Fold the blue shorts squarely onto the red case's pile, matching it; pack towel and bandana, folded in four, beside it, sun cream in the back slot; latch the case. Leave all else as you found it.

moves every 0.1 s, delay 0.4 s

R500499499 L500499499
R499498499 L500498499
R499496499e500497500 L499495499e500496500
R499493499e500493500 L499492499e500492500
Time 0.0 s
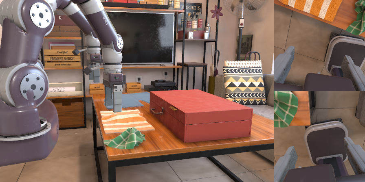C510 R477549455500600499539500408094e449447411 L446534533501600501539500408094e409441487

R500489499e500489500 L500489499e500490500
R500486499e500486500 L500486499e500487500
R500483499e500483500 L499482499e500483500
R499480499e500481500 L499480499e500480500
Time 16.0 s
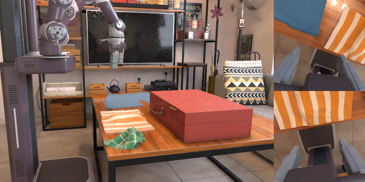C510 R465523571491600495526498403072e434412547 L469519646495600503539505408072e421414629

R494521485498496507500 L515522468497508505500
R494520486498497506497 L515522468497508504497
R494519486498497506500 L515521468497508504500
R494518487499497506500 L514520471497508504500
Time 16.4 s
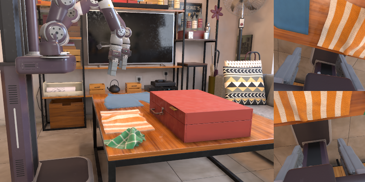C510 R463532565482598492530498405066e440417549 L476529632487599501527504404066e433422624

R497511492 L509512482
R499503497 Le509502497
R498499499499500500500 Le506497500
R498499500 Le506497500
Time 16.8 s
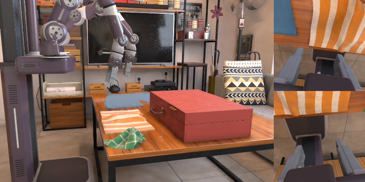C510 R460541559472595488536499407063e448424550 L482539618479598499515502401063e443433618

L500500500500500500500
hold
hold
R499500500500500500497 L500499499500501500497
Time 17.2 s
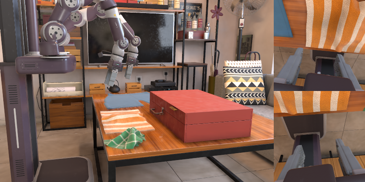C510 R460543557470595488536499407063e450427550 L484541615478598499512501401063e446437615

R497506495500498502500 L505506489499503502500
R496514489499497505500 L510516478498506503500
R497513491 L508515481499505502500
L502506491
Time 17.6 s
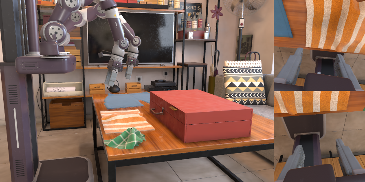C510 R460543557470595487536499407063e450427551 L484541615478598499512501401061e446438615

hold
hold
hold
hold
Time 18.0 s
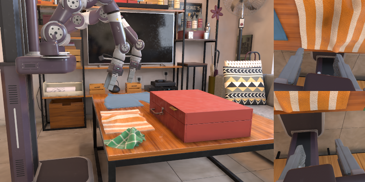C510 R459548554466593486539501408060e454431551 L487546608474597499506500400060e450444612

L500499500
hold
R500499500
R500499501
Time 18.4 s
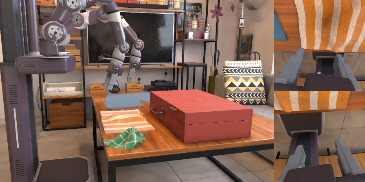C510 R459548555466593486539500408060e454431551 L487546608475597499506500400060e450444611

hold
hold
hold
R497512507501502497503 L507512493501499497503
R494524514502504494507 L514525486501497495507
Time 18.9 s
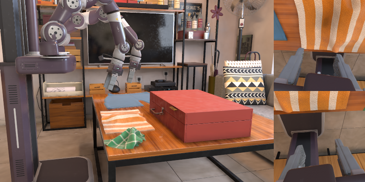C510 R459548555466593486539500408060e454431551 L487546608475597499506500400060e450444611

R493529516502505492500 L516531484501497495500
R493528516503505491503 L517530484500498494503
R493528516503505491500 L517530484500498493500
R493528516503505491503 L517530484501497493503
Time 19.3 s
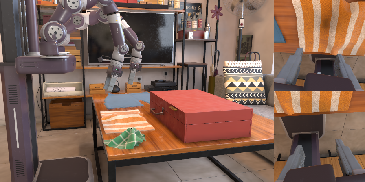C510 R458552557468594487537500407067e454432552 L489550606477597499507501400067e451446610

R493528516503505491500 L517530484501497493500
R493527516503505492504 L517530484500497493504
R494527517504505492500 L517530484500498493500
R494527517504505491503 L517530484501498493503
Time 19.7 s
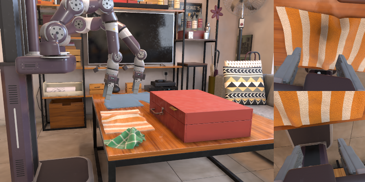C510 R455565564479597492530498405073e454440559 L497563599485599499511501401073e455457606

R493527516503505491500 L517530484501497493500
R494526515503504492500 L516528485500497493500
R497522510502503495500 L510524491
R499517504 L504518497
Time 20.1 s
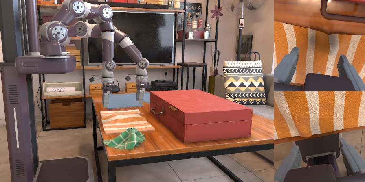C510 R452579572492600497522499402080e450453568 L505578591495600500516501401080e457475600

R500515501 L501516499
R500513501 L500514499
R500507501 L499508500
hold
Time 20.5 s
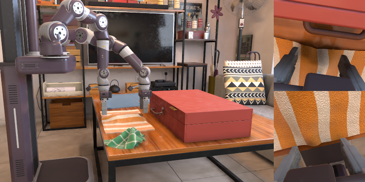C510 R451588576500600499517499402080e445461571 L510588587500600500518500402080e456487598

R499499500 L500499500
hold
hold
L499499500
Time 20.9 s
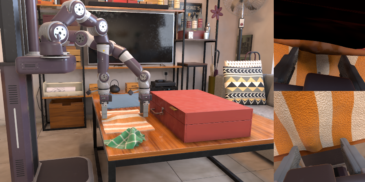C510 R451593576500600500517500402080e445466571 L510593587500600500518500402080e456494598

hold
R500501500 L497500500
R500504500 L493503499
R500506500 L493506499
R499507499 L496508500
R499508500 L499507500
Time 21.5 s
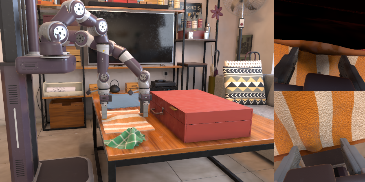C510 R451593576500600500517500402080e445466571 L510593587501600500518500402080e456494599

R500508500 L499507500
R500505500 L499505500
R500502500
R499500500 L499500500
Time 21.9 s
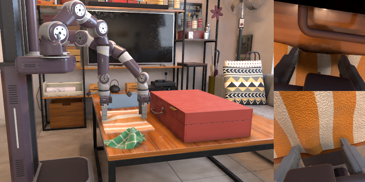C510 R451596576500600500517500402080e445469571 L508596587501600500518500402080e455494598

hold
hold
hold
hold
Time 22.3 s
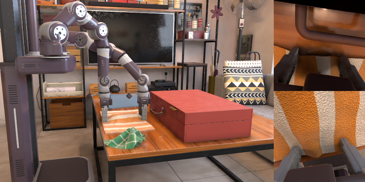C510 R451598576500600500517500402080e445472571 L508598587501600500518500402080e455498598

L500500501
hold
hold
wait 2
L498491500
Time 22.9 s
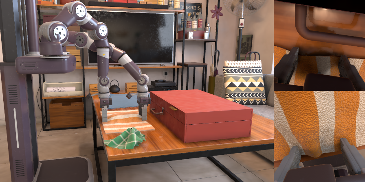C510 R451598576500600500517500402080e445472571 L508598587501600500518500402080e455498598

L497485500
L495488499
L491495498
hold
L497499499
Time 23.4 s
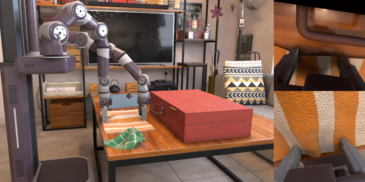C510 R451598576500600500517500402080e445472571 L508597587501600500518500402080e455496598

hold
hold
hold
hold
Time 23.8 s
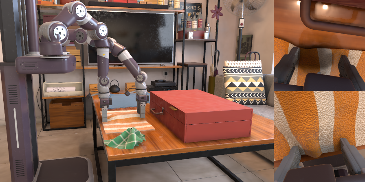C510 R451598576500600500517500402080e445472571 L506594586501600500518500402080e456490598

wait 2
L499501500
R499500500 L499504500
R499501500 L499506500
R500501500 L499507500
R500501500 L499507500
R499501499 L500507500
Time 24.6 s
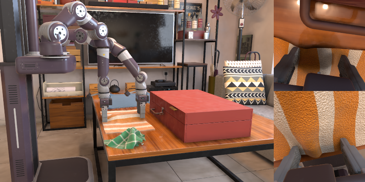C510 R451598576500600500517500402080e445472571 L505595586501600500518500402080e455490598

L500505500
hold
hold
R499500500500500500490 L499502500500500500490
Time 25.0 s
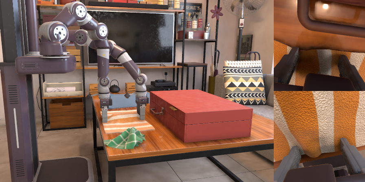C510 R451599577500600500517500402080e445472571 L505598586501600500518500402080e455494598

R499500500500500500490 L499502500500500500490
R499500499500500500490
hold
hold
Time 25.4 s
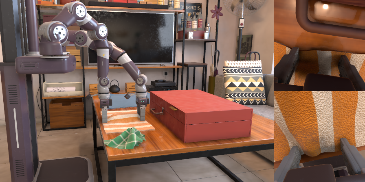C510 R451599576500600500517500402080e445473571 L506599586501600500518500402080e455495598

R500500500500500500494 L499502500500500499494
hold
hold
L498502500500500500497
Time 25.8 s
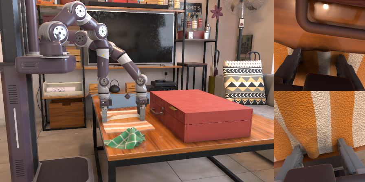C510 R451599576500600500517500401070e445473570 L506599586500600500518500402070e455496598

hold
hold
R499500500500500500492 L498502500499500500494
hold
